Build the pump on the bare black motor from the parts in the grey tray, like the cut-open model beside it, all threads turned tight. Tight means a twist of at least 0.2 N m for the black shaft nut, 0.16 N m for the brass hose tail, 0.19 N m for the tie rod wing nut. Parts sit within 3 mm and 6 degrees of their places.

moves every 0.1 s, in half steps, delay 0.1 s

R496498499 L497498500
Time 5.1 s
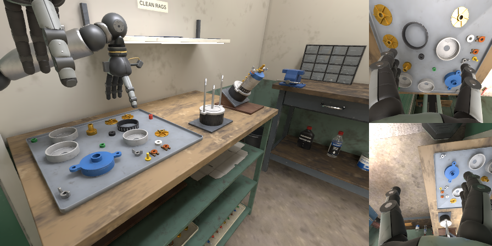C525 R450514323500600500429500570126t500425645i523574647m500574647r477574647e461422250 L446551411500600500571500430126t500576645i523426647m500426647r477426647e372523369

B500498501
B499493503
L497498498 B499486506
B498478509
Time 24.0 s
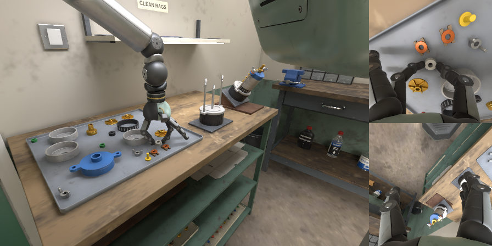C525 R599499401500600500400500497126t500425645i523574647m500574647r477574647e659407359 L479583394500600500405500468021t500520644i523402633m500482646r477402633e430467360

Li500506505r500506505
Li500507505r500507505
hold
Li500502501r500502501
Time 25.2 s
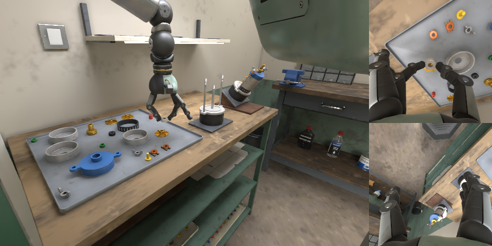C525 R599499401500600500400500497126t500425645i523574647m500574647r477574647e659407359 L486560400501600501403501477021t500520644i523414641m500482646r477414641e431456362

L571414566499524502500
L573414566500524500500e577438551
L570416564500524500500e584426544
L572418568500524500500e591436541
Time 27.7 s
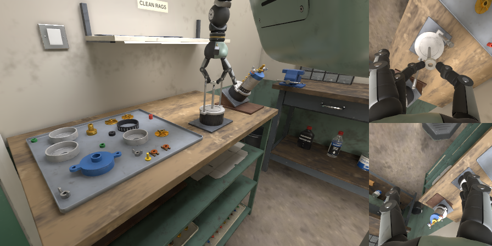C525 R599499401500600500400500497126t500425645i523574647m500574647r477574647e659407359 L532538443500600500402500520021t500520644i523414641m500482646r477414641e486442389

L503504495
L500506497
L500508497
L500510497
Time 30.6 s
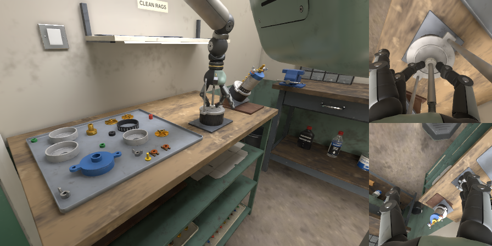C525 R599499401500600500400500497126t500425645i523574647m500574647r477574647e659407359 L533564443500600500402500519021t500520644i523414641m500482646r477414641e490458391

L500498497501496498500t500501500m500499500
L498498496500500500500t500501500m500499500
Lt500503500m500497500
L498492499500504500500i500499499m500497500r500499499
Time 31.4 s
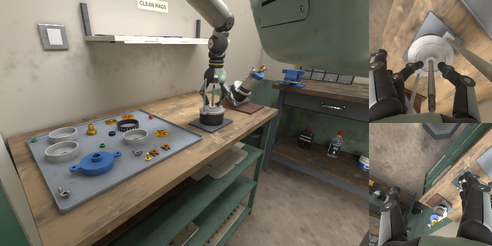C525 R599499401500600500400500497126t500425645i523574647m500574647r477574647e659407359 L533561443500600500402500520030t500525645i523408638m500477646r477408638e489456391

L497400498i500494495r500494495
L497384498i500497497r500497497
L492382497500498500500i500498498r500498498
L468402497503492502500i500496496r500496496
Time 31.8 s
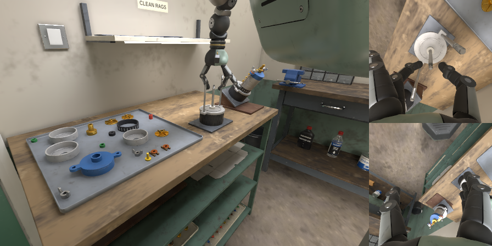C525 R599499401500600500400500497126t500425645i523574647m500574647r477574647e659407359 L533541443500600501402500520032t500526645i523400632m500476646r477400632e487443389

L435430499505484506500i500497497r500497497
L405468500507476507500i500496496r500496496e445476481
L385498500511470508500e432490479
L384530499515464510500i500496496r500496496
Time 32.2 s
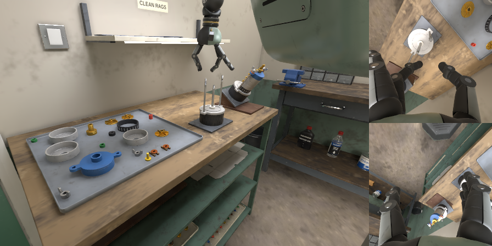C525 R600499401500600500400500497126t500425645i523574647m500574647r477574647e659407359 L520526443496600505400496509033t500526645i523401632m500476646r477401632e477434385

L388550500518460510500
L401566499519460508500
L408576499520460509500
L409582497523458509500
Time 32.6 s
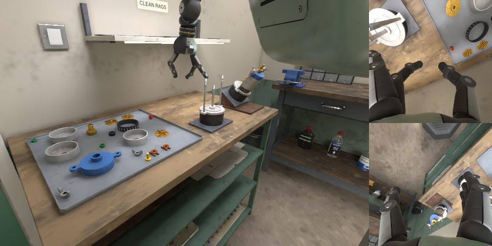C525 R599499401500600500400500497126t500425645i523574647m500574647r477574647e659407359 L496536444487598515403491479033t500526645i523401632m500476646r477401632e461439381

L411580499524460507500e461548490
L409580497525460506500e457558485
L413578498527462504500e457568482
L415578499524464504500
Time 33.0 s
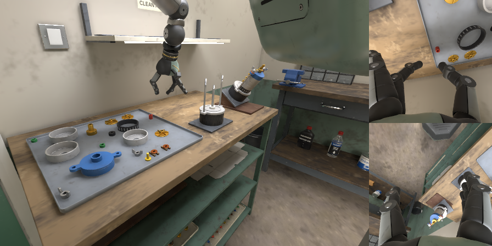C525 R599499401500600500400500497126t500425645i523574647m500574647r477574647e659407359 L476553445476594526414492449033t500526645i523401632m500476646r477401632e451450378

L427570503520470502500
L448560505513480502500
L472544509508492503500
L488522506504498501500
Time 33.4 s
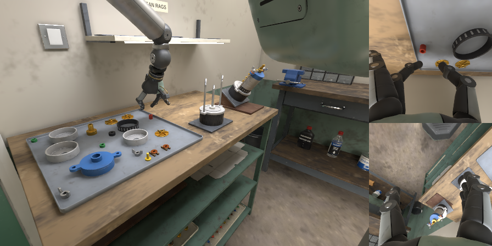C525 R599499401500600500400500497126t500425645i523574647m500574647r477574647e659407359 L460569446468589532429499430033t500526645i523401632m500476646r477401632e446462375

hold
L501496498500500500500
hold
hold
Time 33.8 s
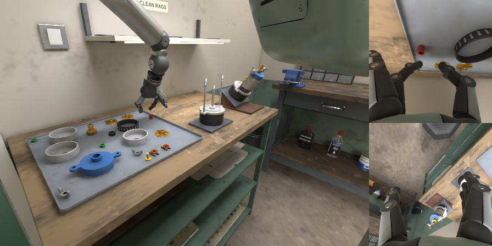C525 R599499401500600500400500497126t500425645i523574647m500574647r477574647e659407359 L458573448467588533429500429033t500526645i523401632m500476646r477401632e446464375

hold
hold
hold
L502498497
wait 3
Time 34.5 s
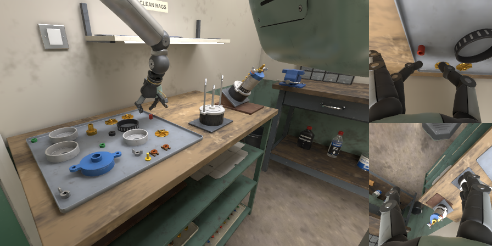C525 R599499401500600500400500497126t500425645i523574647m500574647r477574647e659407359 L458573447467588533429500429033t500526645i523401632m500476646r477401632e446464375

L502510501
L500524503
L500526503
L500518500
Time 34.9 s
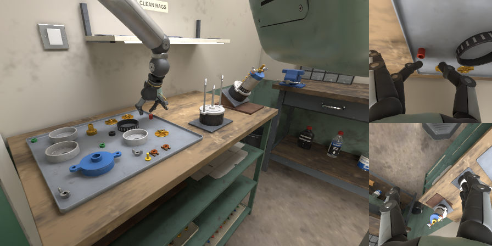C525 R599499401500600500400500497126t500425645i523574647m500574647r477574647e659407359 L458576448467588533429500429033t500526645i523401632m500476646r477401632e447466376

L500508497
L501502496
hold
hold
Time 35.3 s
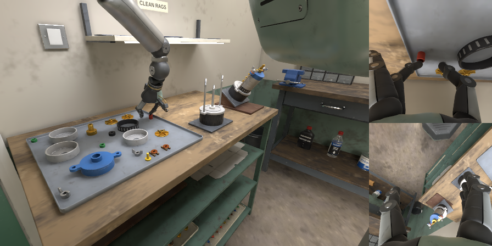C525 R599499401500600500400500497126t500425645i523574647m500574647r477574647e659407359 L458578448467588533429500429033t500526645i523401632m500476646r477401632e448468376

hold
L501500498
hold
hold
Lm500499501
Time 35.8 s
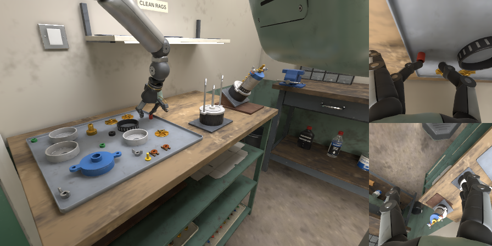C525 R599499401500600500400500497126t500425645i523574647m500574647r477574647e659407359 L458578448467588533429500429032t500526645i523401632m500476646r477401632e448468376

hold
hold
L500500497
L500502497
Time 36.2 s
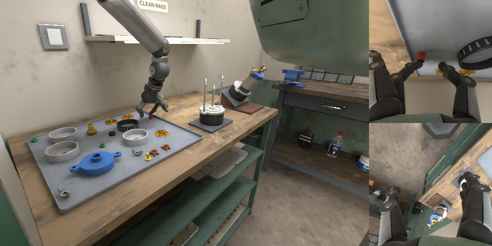C525 R599499401500600500400500497126t500425645i523574647m500574647r477574647e659407359 L458578448467588533429500429032t500526645i523401632m500476646r477401632e448468376

hold
hold
L496502495m500498501
L492500490
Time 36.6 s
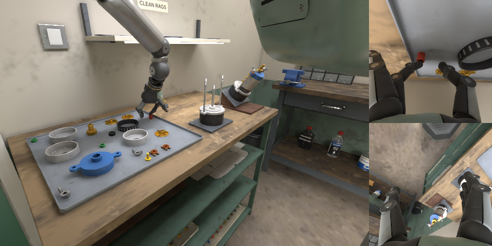C525 R599499401500600500400500497126t500425645i523574647m500574647r477574647e659407359 L458578448467588533429500429032t500526645i523401632m500476646r477401632e448468376

L489500488
L488502486
L488504486m500502500
L489504485
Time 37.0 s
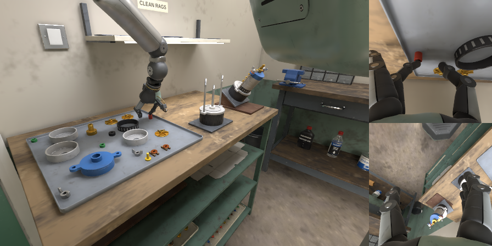C525 R599499401500600500400500497126t500425645i523574647m500574647r477574647e659407359 L457578447467588534429501429038t500526645i523401632m500471648r477401632e446468375

L487504484m500506499
L490502486
hold
L498500496
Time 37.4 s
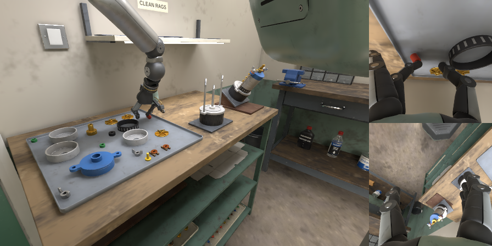C525 R599499401500600500400500497126t500425645i523574647m500574647r477574647e659407359 L454578444467588534429501429033t500526645i523401632m500475647r477401632e444467373

L500494497
L500486497
L501474498m500499500
L501468498
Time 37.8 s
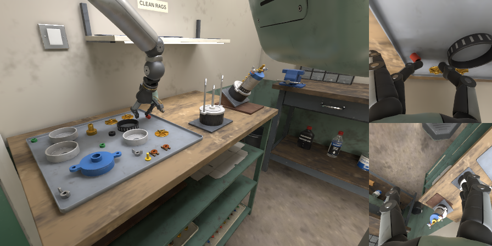C525 R599499402500600500400500497126t500425645i523574647m500574647r477574647e659407359 L454577444467588533429500429032t500526645i523401632m500476647r477401632e443467373

L501476498
hold
hold
hold
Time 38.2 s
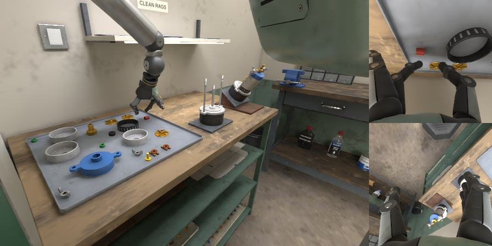C525 R599499401500600500400500497126t500425645i523574647m500574647r477574647e659407359 L454573444467588533429500429033t500526645i523401632m500476647r477401632e442465372

L509482494491516506500t500499500i500497497m500502500r500497497
L517468490481536513500t500496499i500498499m500507498r500498499
Re499500502 L519474494471560521500t500499500i500497497m500501500r500497497e517488514
L516488501459580527500t500498500m500503500e528498522
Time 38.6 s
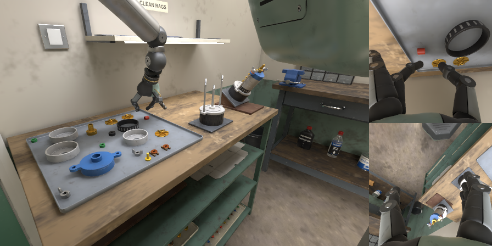C525 R599499401500600500400500497126t500425645i523574647m500574647r477574647e659407359 L456570443467589531418489444028t500525644i523400632m500479646r477400632e443462373

L513496506454588531500t500500501m500498501e538502529
L516498509454590531500e545502529
L515500506453590528500e539506527
L514496505453590526500
